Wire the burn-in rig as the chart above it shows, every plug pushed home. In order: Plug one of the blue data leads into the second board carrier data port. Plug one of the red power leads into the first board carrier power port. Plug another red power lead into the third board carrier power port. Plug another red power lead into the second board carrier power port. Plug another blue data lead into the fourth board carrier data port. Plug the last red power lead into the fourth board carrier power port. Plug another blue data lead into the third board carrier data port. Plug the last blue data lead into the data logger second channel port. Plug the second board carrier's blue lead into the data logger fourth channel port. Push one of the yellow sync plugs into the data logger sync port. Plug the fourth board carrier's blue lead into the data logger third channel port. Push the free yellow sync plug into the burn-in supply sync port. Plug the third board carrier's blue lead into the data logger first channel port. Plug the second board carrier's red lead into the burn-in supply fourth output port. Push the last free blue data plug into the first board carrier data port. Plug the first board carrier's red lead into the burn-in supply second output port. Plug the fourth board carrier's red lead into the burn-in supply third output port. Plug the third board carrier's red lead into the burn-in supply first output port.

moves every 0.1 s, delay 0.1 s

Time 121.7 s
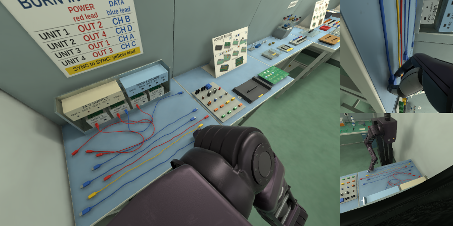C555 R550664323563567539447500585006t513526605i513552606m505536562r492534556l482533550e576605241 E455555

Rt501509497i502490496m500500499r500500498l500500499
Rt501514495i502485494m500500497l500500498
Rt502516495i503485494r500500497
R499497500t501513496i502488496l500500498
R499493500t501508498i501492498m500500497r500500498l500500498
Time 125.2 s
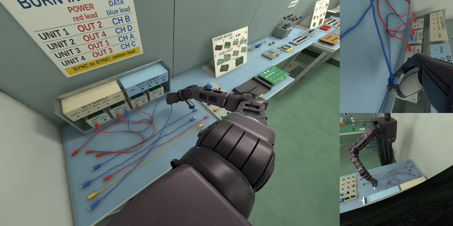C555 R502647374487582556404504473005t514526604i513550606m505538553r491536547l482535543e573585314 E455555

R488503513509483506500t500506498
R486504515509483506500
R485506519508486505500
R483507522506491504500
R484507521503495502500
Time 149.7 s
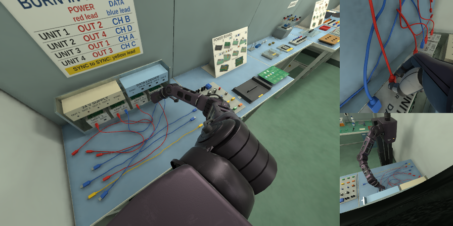C555 R476651387474565571419526447001t514530604i514549605m506538553r491536547l482535543e547597323 E455555

R494499510
R495499510501500500500
R496499510
hold
R498499506
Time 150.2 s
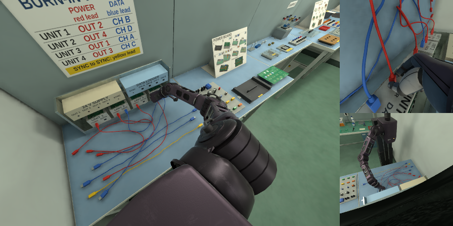C555 R475651388474565571420526447000t515531603i514550605m506538553r491536547l481535543e545597324 E455555

R499499503
R499500500
R500500496
hold
Rt503523490i504475488
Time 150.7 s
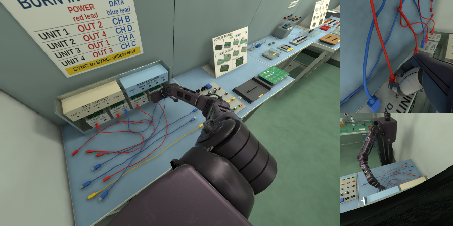C555 R476651386474564572419526447000t513531604i514550605m506538553r491536547l481535543e548597321 E455555

Rt503521491i504478490
R499499498t503518493i503480492m500500499
Rt502511496i502488496
Rt501504499i501496499m500501500
Rt500499500i500501500m500500501
Rt500498500i500503500
Rt500496500i500505500
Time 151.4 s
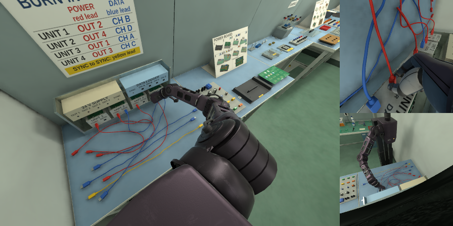C555 R476651386474564572419527447004t513528604i513551606m506538553r491536547l481535543e548597322 E455555

Rt500492500i500509500m500500502r500499504l501498502
Rt500492500i500506500m500499506r500499503l500499502
Rt500495500m500498506r500498506l500499504
Rm499499506r500500503l500499502
Rm499500504r500500503l501498503
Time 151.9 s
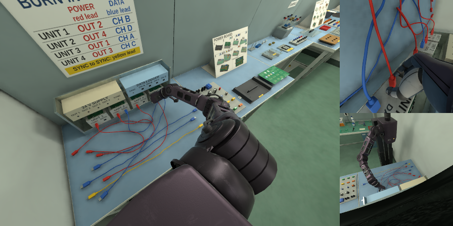C555 R476651386474564572419526447015t513520604i513559606m506536559r491534552l481534546e548597322 E455555

R500499498i499500500r500500502l501499503
R503496493l501500503
R507492486500501500500r500500502l500500502
R513489479500505501500m500500501r500500501
R518487475499509502500
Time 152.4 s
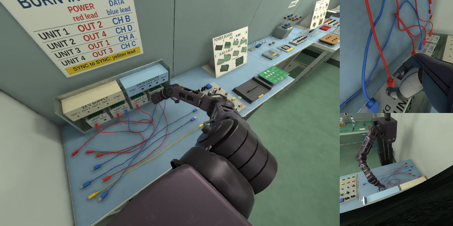C555 R478649382475564572418526449015t513520604i512559606m505536562r491534554l482533550e552596321 E455555

R517490479499513502500r500499501
R515494485499517503500
R514496491499519504500
R514498494499519503500
R516499494499520503500
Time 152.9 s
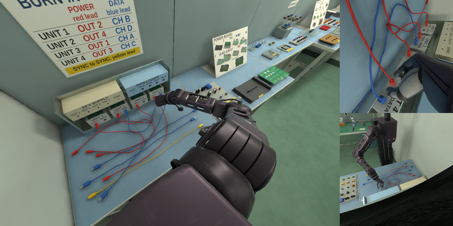C555 R488645374495565576405521476015t513520604i512559606m505536562r492534556l482532550e565597312 E455555

R517499492500520503500
R518499491500519503500e501525467
R519499490500519503500e499525466
R521499489501520503500e498522466
R521499488501519503500e496520466
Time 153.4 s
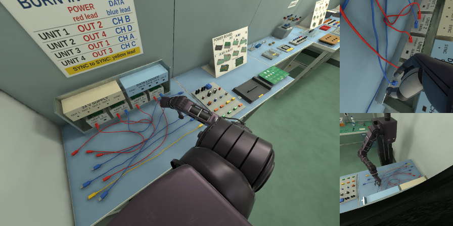C555 R500645370518566573402514511015t513520604i512559606m505536562r492533556l482532550e566609295 E455555

R522500487501519503500e494519464
R523501486501519503500e493517465
R523502485501520502500
R523502485502520502500
R523503484502519502500
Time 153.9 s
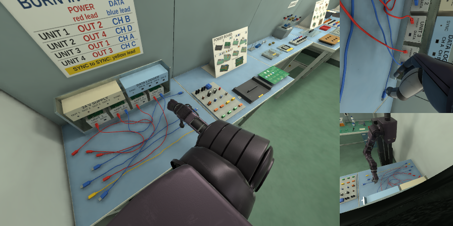C555 R513645362539566564411508546015t513520604i512559606m505536562r492533556l482532550e562618276 E455555

R524504483502519503500
R525505483502519503500
R526507482502519502500e491505470
R526509482502519501500e499500476
R526511485502517501500e505497483
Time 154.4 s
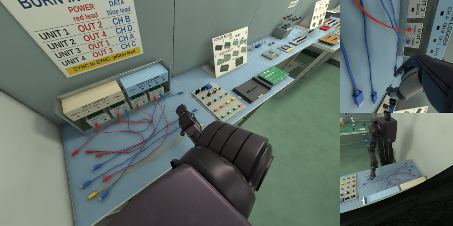C555 R528648352556566550432502573015t513520604i512559606m505536562r492533556l482532550e557622260 E455555

R522515493502512501500e508495492
R515518500501506501500e506497499
R507512502
hold
R499500500
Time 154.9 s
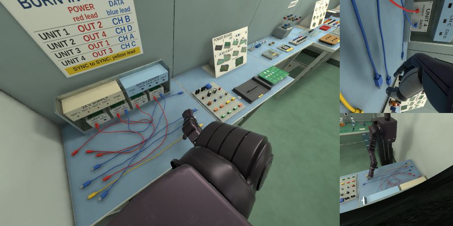C555 R536655351560567544441500581015t513520604i512559606m505536562r492533556l482532550e560620257 E455555

hold
R499501500
R501508501500502500500
R503515502500504500500e497502504
R503517501e503499507
R502515501500502500500e502499505
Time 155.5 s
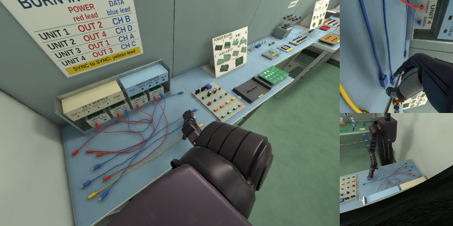C555 R537660351562567542444500583015t513520604i512559606m505536562r492533556l482532550e559621259 E455555

R501511500
R499508500
hold
hold
hold
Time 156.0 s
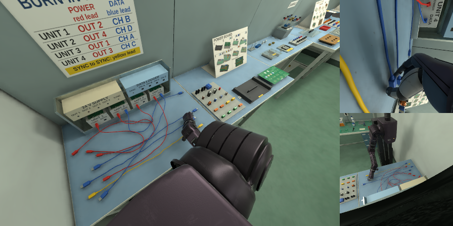C555 R538664352562567541445500583015t513520604i512559606m505536562r492533556l482532550e558621259 E455555

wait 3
R499500500
hold
hold
Rt500504500i500494500
hold
Rt500504500i501494499
Rt500504500i501493499
Ri501494500
Rt500503500i500496500
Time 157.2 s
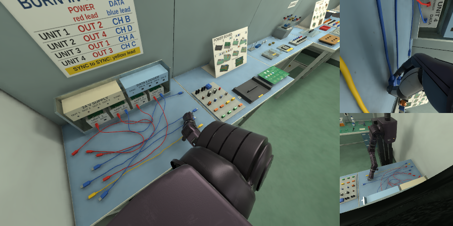C555 R538664352562567541445500583008t513524604i513552605m505536562r492533556l482532550e558621259 E455555

Ri500498499
Rt501508498i501493497m500500498r500501498l501501499
Rt501512496i502490496m500500497r500500497l501500498
Rt501507498i501495498
R499499500t500505499i500496499m500500497r500500498l500500498
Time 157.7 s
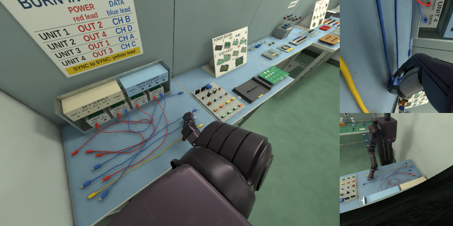C555 R538664352562567541445500583005t513526604i513550605m505536561r492534554l482533549e558621259 E455555

R499496500m500500497r500500498l500500498
R499490500r500500498
R499481500t500507498i501493498m500500497r500500498l501501498
R499473500
R497462500499499500500
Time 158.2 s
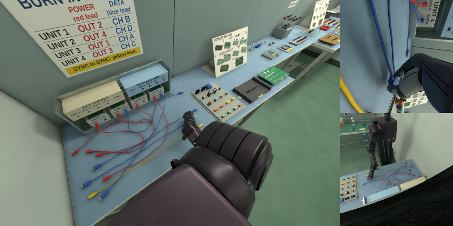C555 R538658352562567541445500583005t513526604i513550605m505537557r492534551l482533546e561620260 E455555

R494454500498497501500m500501499r500501499l500501499
R487463501495492504500t501507498i501493498
R481478503493487506500t501509498i501491497m500501498r500501498
R478491504492485507500t501510497i502490496l500500499
R477498504492485508500t501512497i502488496m500500498r500501498l500500498
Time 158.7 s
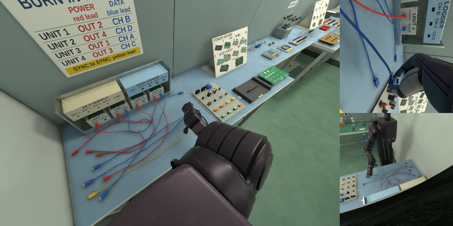C555 R532642353553573543436502577005t513526604i513550605m505538555r492535550l482535545e568616267 E455555

R476501503492485507500t501513496i502487496
R476502503492484507500t502515495i502486495
R475502504493483506500r499501499l500501500
R474502504494483505500
R473502504495482504500
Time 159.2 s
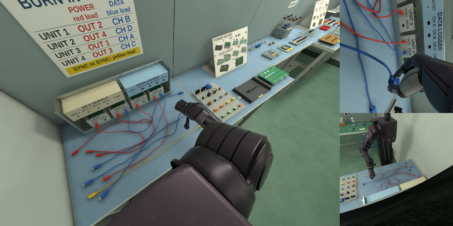C555 R518643355529585544414502552005t512526604i513550605m505538553r491536547l482535543e575608282 E455555

R473502504496482503500
R473502504497482502500
R472502504498482502500
R471502504499481501500
R471502504500481501500
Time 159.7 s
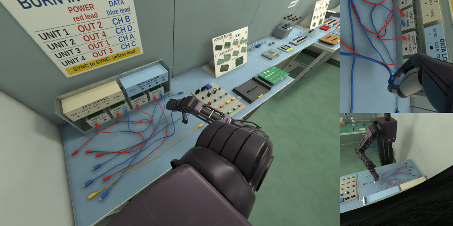C555 R503644357510589545402501520005t513526604i513550605m505538553r491536547l482535543e575601297 E455555

R472503504502481501500
R472503504503481501500
R472503503504482501500
R474503503505483502500
R475503503507483503500
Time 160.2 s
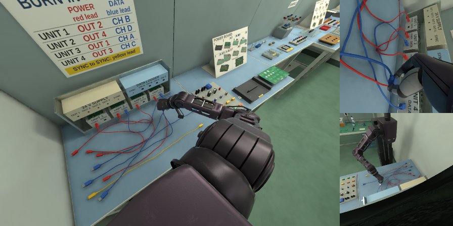C555 R489646359494587550401500489005t513526604i513550605m505538553r491536547l482535543e570597308 E455555

R475503503509483503500
R476504502509484503500
R477504503510484504500
R476505506510485504500t502513496i503487495
R474507509510486503500t501508498i501491497
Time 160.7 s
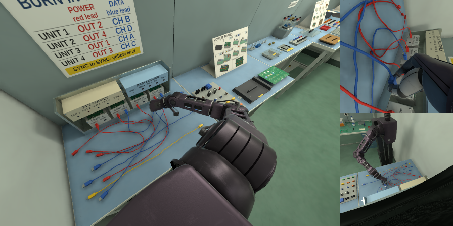C555 R474648362471576558410499457005t513526604i513550605m505538553r491536547l482535543e560597315 E455555

R475508514507489502500t501506499i501494498
R480508518504494501500m500500501r500500501l500499501
R486506517t501508498i501493498
R490505512t501507498i501494498
R495502505
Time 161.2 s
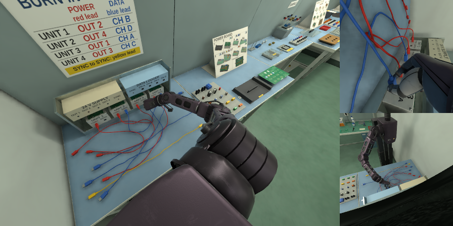C555 R464651370461570560416500446006t513526605i513550605m505538554r491536548l481535544e549602317 E455555

Rl501500500
Ri501493498m500500501r500499500
hold
hold
hold
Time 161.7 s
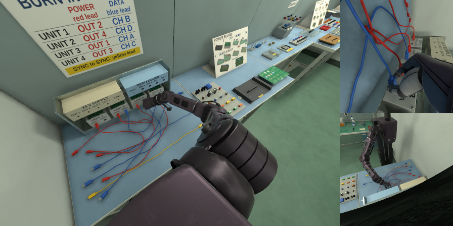C555 R463652371461570560416500446006t513526604i513550605m505538555r491535548l482535544e546602318 E455555

hold
R500500498
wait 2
R500499499
hold
R499498499499500501500
R498497500498500501500
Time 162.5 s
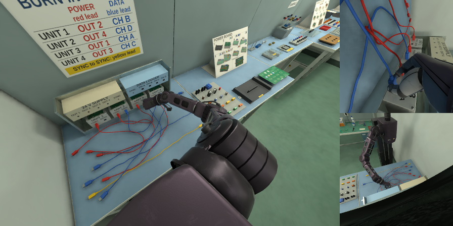C555 R463652371461570560416500446006t513526604i513550605m505538555r491535548l482535544e547602317 E455555

R497497500497500501500
R497497500498500501500
R497497500499500501500
hold
hold
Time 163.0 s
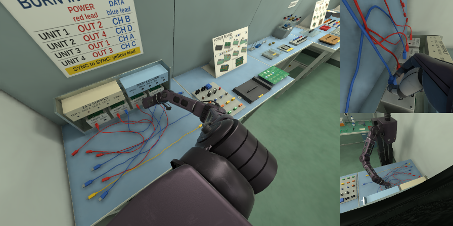C555 R462651372460571558416497446006t513526604i513550605m505538555r491535548l482535544e545602318 E455555

hold
R499500500
hold
R499500501
R498500502
R498500502
R498499502
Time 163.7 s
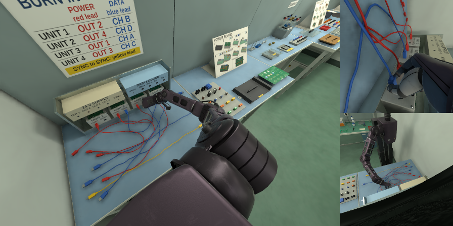C555 R461651373460571558416497446006t513526604i513550605m505538555r491535548l482535544e544603318 E455555

R498499502503499502500
R498500503505499504500
R498500502504500503500t500508498i501491497
Rt500509498i501490497m500500499r500501499
Rt500511497i502488496l500500499
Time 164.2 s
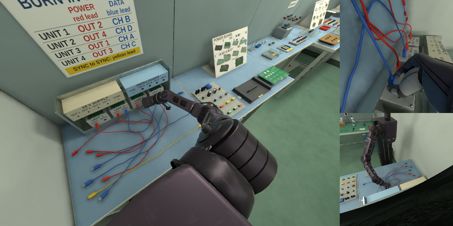C555 R461651374457567560417496445005t514526604i513550605m505538555r491535548l482535544e543604317 E455555

Rt500512496i502487495m500500498
R499500502t500517494i503483493m500500499
R499500503t501525489i504475487
R498499505t502527488i505473486
R497499507t502528487i505473485
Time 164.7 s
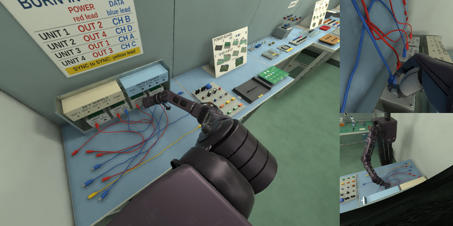C555 R461652374457567560417496445004t514527604i514549605m505538553r491536548l482535543e543604317 E455555

R496499508t502527488r500500499
R496500508
R495499510
R494499512
R494500513
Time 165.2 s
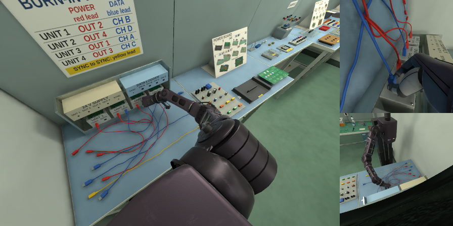C555 R460651377457567560417496444003t515528604i514550605m505538553r491536547l482535543e539604319 E455555

R495500513
R496500512
R498500508
R499500504
R499500500
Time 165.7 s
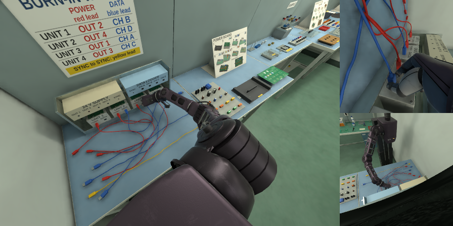C555 R459651378457568560417496444003t516528604i514551605m505538553r491536547l482535543e539604320 E455555

R499499497
R499499497
Rt502527488i506472486l500501500
hold
Rt501520492i504479491m500500499
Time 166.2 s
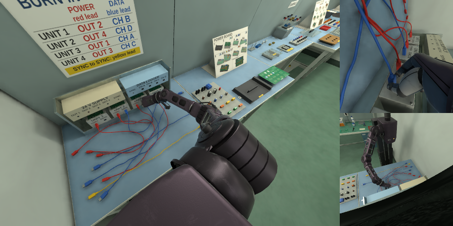C555 R460651375457567561417496445003t515528604i513550605m505538553r491536547l482535543e542604317 E455555

Rt500512496i502487495
Rt500504499i501495499m500501500
Rt500499500i500501500m500500501
Rt500497500i500503500
Rt500496500i500505500
Rt498495500i499505500m500500502r500499504l500499501
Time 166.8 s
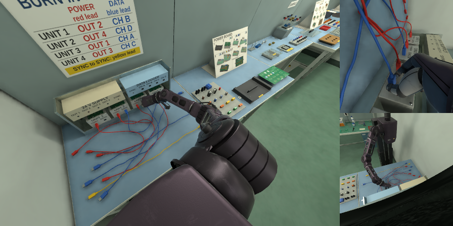C555 R460651375457567561417496445008t515525604i513554606m505538553r491536547l481535543e542604317 E455555

Rm500498504r500499503l500499503
Rt498498500m500499506r500498506l501498505
R501500497m500500503r500500503l501499503
R507502489501500498500m500500502r500500503l501498503
R512504482502500497500m500500502r500500502l501499502
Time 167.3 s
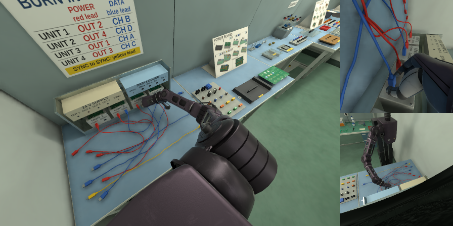C555 R461652374458567561416497445014t513521604i512558606m505537558r491535553l482533547e544604317 E455555

R509502485502500498500m500500502
R503500493m500500502r500500502l500500502
Rm500500502r500500501
hold
Rm500500502r500499501
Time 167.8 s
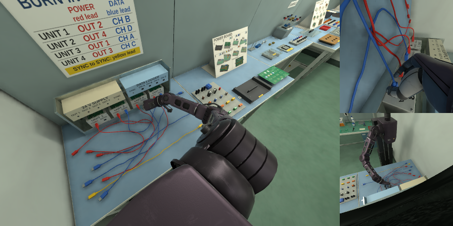C555 R463652370459567562416500445013t513521604i512558606m506536561r492534555l482532550e548604316 E455555

hold
R500499499t500504500i501493499
R500497499
R500497500i501494500
Rt499503500i500496500
Rt499503500i500496500
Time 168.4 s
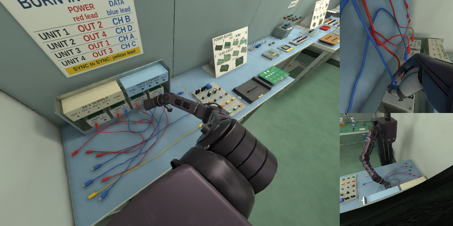C555 R464652370459567562416500445006t513525604i513551605m506536562r492533556l482532550e548604316 E455555

Rt499503500i500495500
Rt500504500i501495500
Rt500504500i500495500
Rt500504500i501495499
Rt500501500i500498499
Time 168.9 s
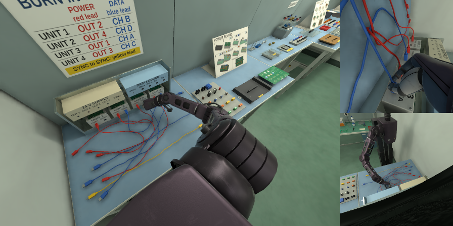C555 R464652370459567562416500445000t512529604i513546606m506536562r492533556l482532550e548604316 E455555

R499499500t501507498i502492497m500500499r500500499l500500499
Rt502514495i503486494m500500497r500500497l501500498
R498498501t502518493i503481492
R497498503m500500497l501501498
R496499505m500500497r500500498l501500498
R494499507r500500498
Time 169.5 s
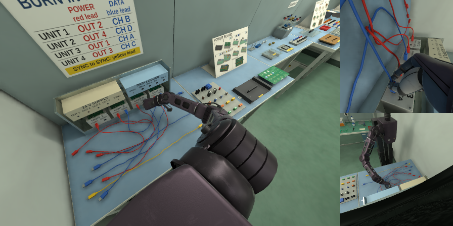C555 R463652371459567562417500445000t513530604i516544605m506536559r492533553l483533548e547604316 E455555

R493499510i501482492m500500497r500500498l500500498
R493499512t501518493r500500498l500500498
R493498513
R492499514m500500498r500500498l500501498
R493499512
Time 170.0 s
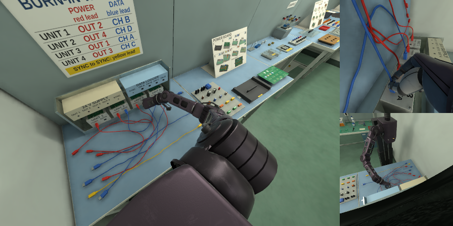C555 R461651373459568561417500444000t514531604i515545606m506536556r492533550l482533545e544604318 E455555

R493500512
R495500511i502480491m500501499r500501499l500501499
R497501507
R499501504
R500500500
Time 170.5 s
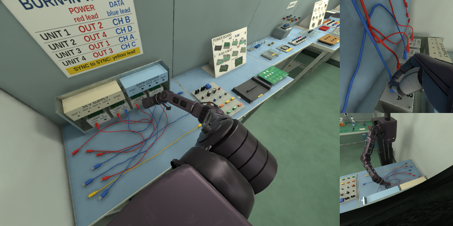C555 R461651373459567561417500445000t514531604i515545606m506537554r492534548l482534543e544604318 E455555

R501500499m500501499r500501499
hold
hold
Rl500501500
Rt501510496i501487494m500499502r500500501l500500501
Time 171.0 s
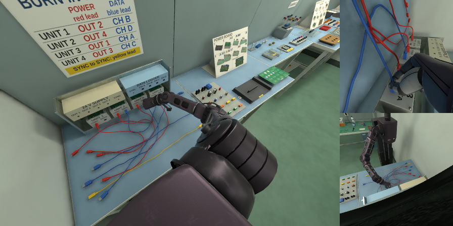C555 R462651372459567562417500445000t513531604i514545606m506538553r492535548l482535543e546604317 E455555

R501499500t500498499i499502498m500498506r500499503l500499503
Rt500490500i499512499m500499506r500499507l500499504
Rt500488501i499513499m500500508l500499503
R500499499i499513499
Rt500495501i500506500m500499503l500500501
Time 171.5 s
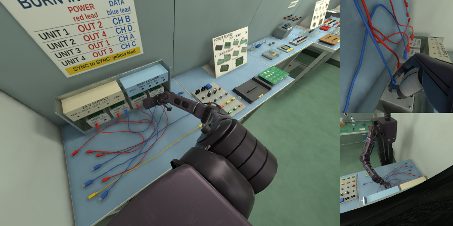C555 R463651372459567562416500445011t513522604i513556605m506537560r492534554l482534547e547604316 E455555

Rt500499500i500501500m500500501r500500501l500500501
R500499498i500499501
R503496493l501499503
R508493488500501499500
R516489483500505499500i500499500
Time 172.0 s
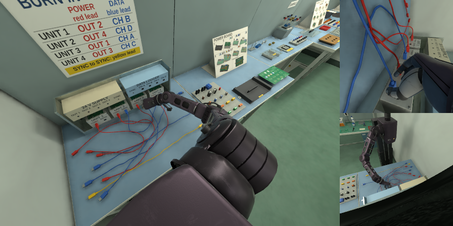C555 R464650370459567562416500445015t513520604i513559605m506537562r492534555l482533549e550602316 E455555

R523487482500509500500
R523489487500513501500
R520494496500517501500
R517497503500519500500
R517499506500520500500
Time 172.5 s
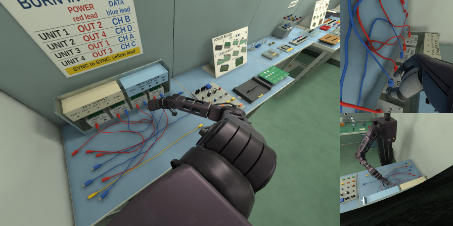C555 R474646365471567569408500462015t513520604i513559605m506537562r492534555l482533550e562600311 E455555

R520499506500520500500
R522499506500519499500
R523499505501519499500
R524500504501520500500
R526500503500520500500
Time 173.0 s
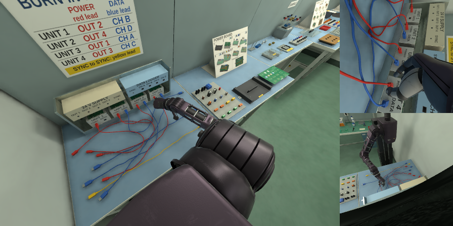C555 R487645369500567574400500500015t513520604i513559605m506537562r492534555l482533550e560614293 E455555

R528500503500520499500e488518472
R531500503500520499500e488516473
R532500502500519500500e489512475
R533501501500519500500e489510477
R534502500501519499500e489509479
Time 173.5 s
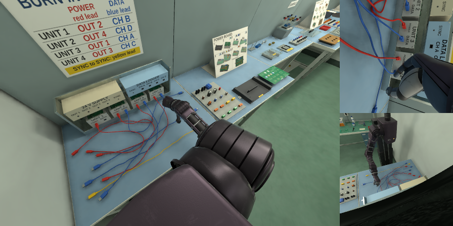C555 R503645370523567570405500532015t513520604i513559605m506537562r492534555l482533550e556620282 E455555

R534502499501519499500
R535503498500519499500
R536505496500520499500
R538507495500520500500
R538509495500519500500e499501489
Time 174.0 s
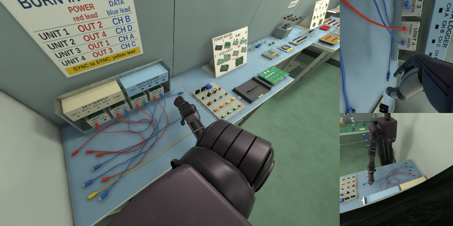C555 R524647369547567557423500563015t513520604i513559605m506537562r492534555l482533550e550624271 E455555

R538512497500517499500e502500493
R529516501500511499500e500500497
R518518504500506500500
R508511504
hold
